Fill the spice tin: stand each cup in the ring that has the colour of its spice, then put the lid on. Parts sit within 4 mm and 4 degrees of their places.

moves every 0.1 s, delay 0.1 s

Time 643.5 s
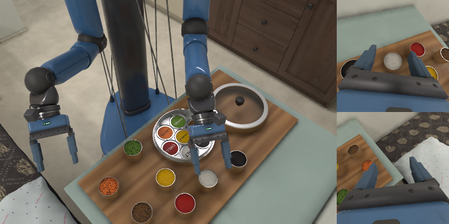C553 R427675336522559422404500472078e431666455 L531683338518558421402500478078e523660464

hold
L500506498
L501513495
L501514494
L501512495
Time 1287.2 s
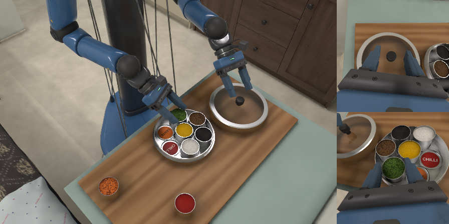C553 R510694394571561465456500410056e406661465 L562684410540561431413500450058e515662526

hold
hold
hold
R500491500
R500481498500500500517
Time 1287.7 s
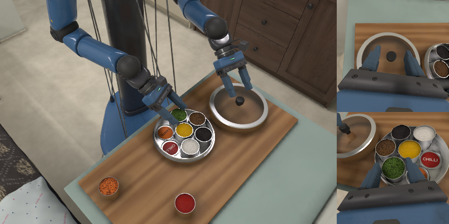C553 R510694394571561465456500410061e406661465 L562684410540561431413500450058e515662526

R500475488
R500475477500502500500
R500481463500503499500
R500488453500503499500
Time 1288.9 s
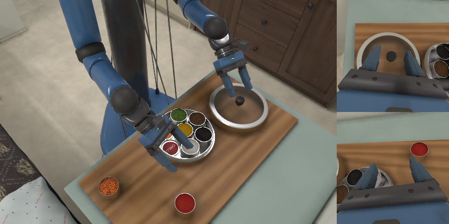C553 R510683344568559456446500416078e433666439 L562684410540561431413500450058e515662526

R499506456499504500500
R499507464499504500500
R500505476
R499503486500502500500
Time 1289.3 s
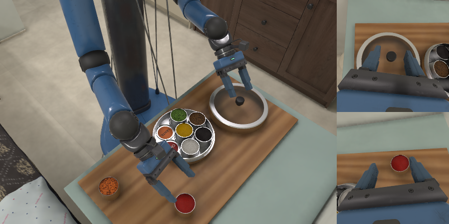C553 R510686325566559452441500419078e439664425 L562684410539561431413500450058e515662526

R499501493
hold
hold
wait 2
R503507499
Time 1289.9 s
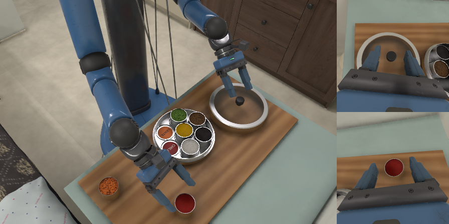C553 R510687321565559451440500420078e440663422 L562684410540561431413500450058e515662526

R505514498
R506515497
R505513496
R503509497
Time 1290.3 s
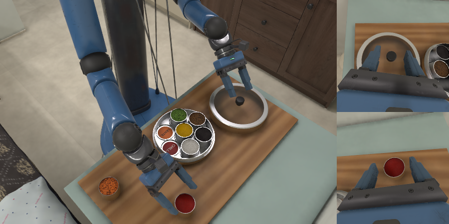C553 R512692320565559451440500420078e441662421 L562684410540561431413500450058e515662526

R502506498500500500467
R501504500
R501502500
R500501500
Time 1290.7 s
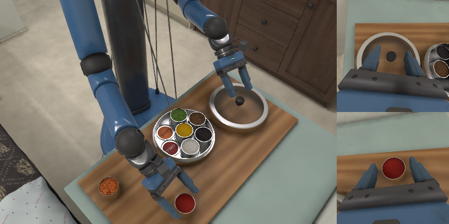C553 R513695319565559451440500420078e441662420 L562684410540561431413500450058e515662526

hold
hold
hold
hold
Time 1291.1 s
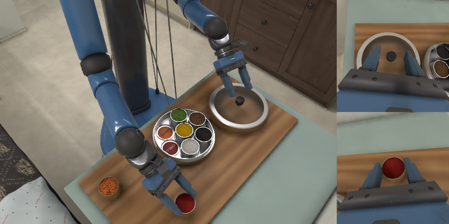C553 R513695319565559451440500420056e441662420 L562684410540561431413500450058e515662526

hold
R500491502
R499482505499499500500
R498476513500495500500
R496474523500491500500
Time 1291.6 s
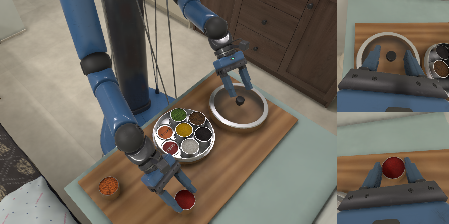C553 R513691320565559452441500419056e441662421 L562684410539561431413500450058e515662526

R494476534500488500500
R492481543500486499500
R492487548500485499500
R492492551500485500500
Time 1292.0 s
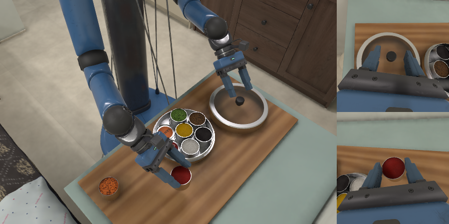C553 R509681336573558465456500410056e437664428 L562684410539561431413500450058e515662526

R491496551501484500500
R491499550501484500500
R492501544500485500500
R493502537500485500500
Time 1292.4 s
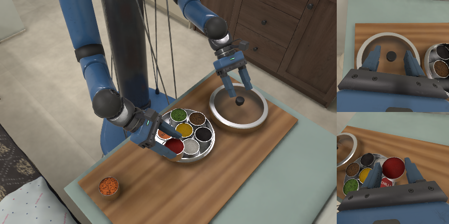C553 R505680358579559482478500402056e432666439 L562684410539561431413500450058e515662526

R495502526501488500500
R497502517501492500500
R499501508500496499500
hold
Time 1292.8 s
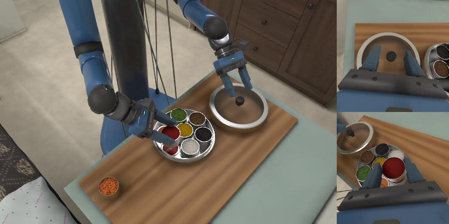C553 R503681368581559495493501400056e430667444 L562684410540561431413500450058e515662526

R500500500
hold
R500502500
R500511500
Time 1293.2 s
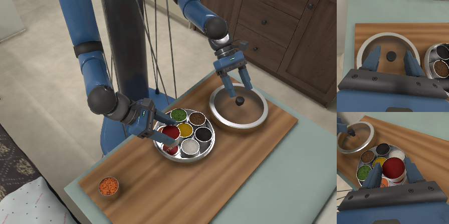C553 R503681368581558495493501400056e430667444 L562684410540561431413500450058e515662526

R501522500
R500525501
R500522501
R500516500
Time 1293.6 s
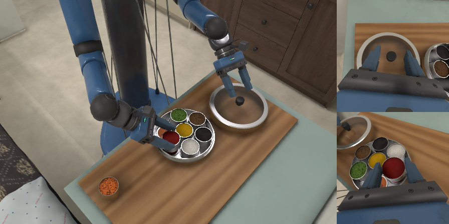C553 R503690368581558495493501400056e429667446 L562684410539561431413500450058e515662526

R500510500500500501500
R499506500
R500503500500500500510
R500501500500500500505
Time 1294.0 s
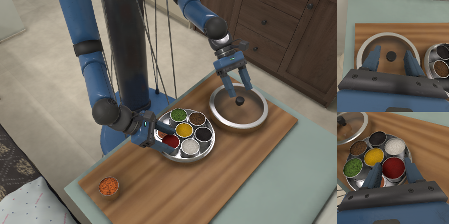C553 R503694368581559495493501400056e429667446 L562684410540561431413500450058e515662526

hold
hold
hold
hold
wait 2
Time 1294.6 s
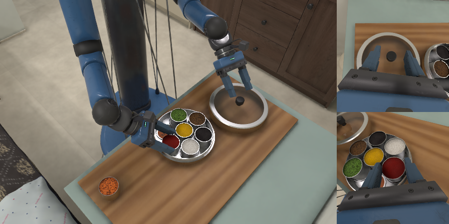C553 R503694368581559495493501400057e429667446 L562684410540561431413500450058e515662526

hold
hold
R499493500
R497485499500501500517
R490481492500505500500
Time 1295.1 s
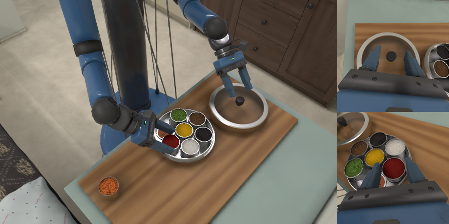C553 R503692368581559495493501400061e429667446 L562684410540561431413500450058e515662526

R481481485500510500500
R471486478500514500500
R464492474500516500500
R462497472500517500500
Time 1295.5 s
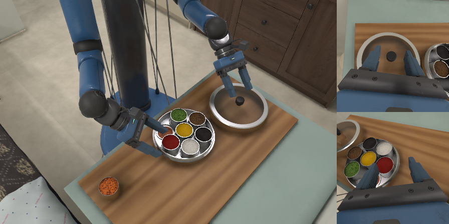C553 R493686360579559482477501403078e429667447 L562684410539561431413500450058e515662526

R462500471500517501500
R462501471500517501500
R461501472500517501500
R461502473500517501500
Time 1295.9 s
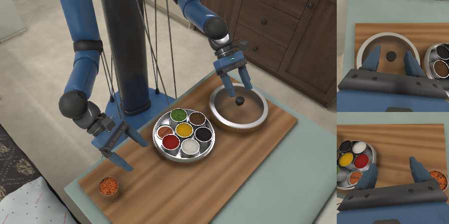C553 R476685348571559463453501412078e429667448 L562684410539561431413500450058e515662526

R461503473500517501500
R466503475500517500500
R472503480500517500500
R480502486500513501500
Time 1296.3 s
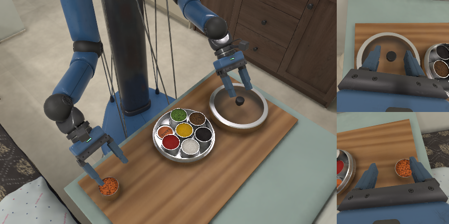C553 R461687336559560446432501427078e429667446 L562684410539561431413500450058e515662526

R487501492500509501500 L500500501500499500500
R494500496
hold
hold
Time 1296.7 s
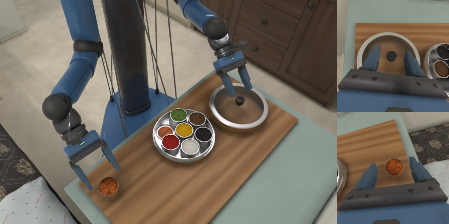C553 R456687333552560440424500434078e429667447 L562684410540561431414500449058e515662526

hold
R502507498
R504513496
R505515495
R504513495
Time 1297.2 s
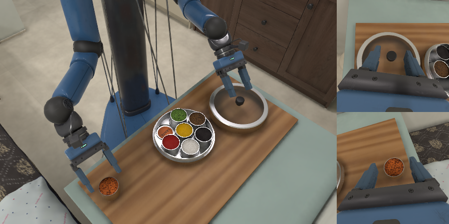C553 R457690332552560440424500434078e429667446 L562684410540561431414500449058e515662526

R503510497
R502507499500500500467
R501504499 L500499500
R501502499
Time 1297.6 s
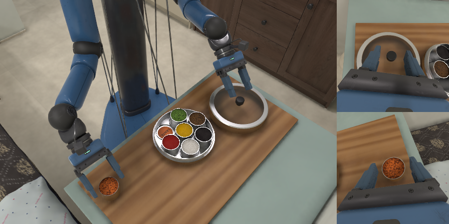C553 R458695330552560440425500434078e429667446 L562684410540561431414500449058e515662526

hold
R500500500
hold
L500500500
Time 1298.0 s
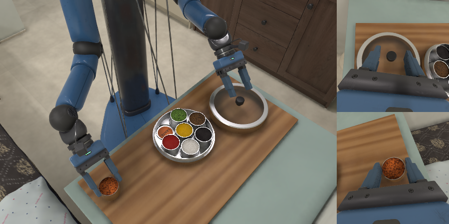C553 R459695330552560440425500434056e429667445 L562684410540561431414500449058e515662526

hold
hold
R501491502
R504482505
R511477513500497500500
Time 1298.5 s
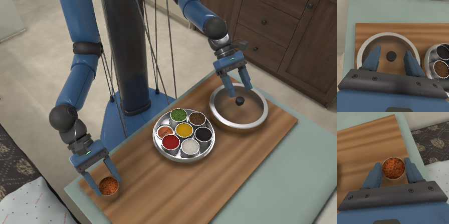C553 R459694330552560440424500434056e429667446 L562684410540561431414500449058e515662526

R518475523500492500500
R525478531500489500500
R531482537500487499500
R534487541500486499500
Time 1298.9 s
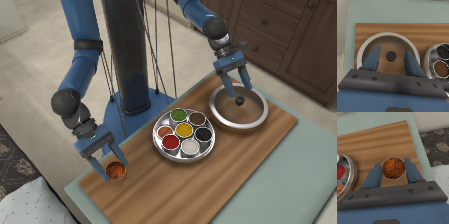C553 R466684340557561445431500428056e429666450 L562684410540561431414500449058e515662526

R534491542500486500500
R534495542500486500500
R534497543500486499500
R534499543500486499500
